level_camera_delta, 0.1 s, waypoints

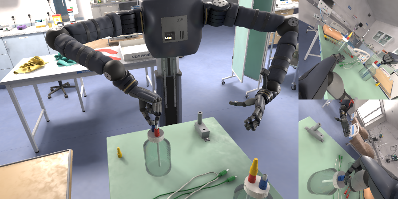R -21 445 643, 7 93 -35, 99 -9 -4, 0, tips 13 37 123, 16 54 125, 7 45 63, -10 43 56, -22 42 51. L 314 510 757, -96 26 -5, -5 1 100, 96, tips 15 30 112, 21 -124 112, 4 -124 114, -13 -125 110, -29 -120 89. Base. Camera 652, -4 48 87, 100 8 0

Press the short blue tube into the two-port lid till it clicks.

R498520500502500501500t504515495i503483494m500500500r500500500l500500500 L500501497500500500500t500501499i500500500m500500500r500500500l500500500 B501500500
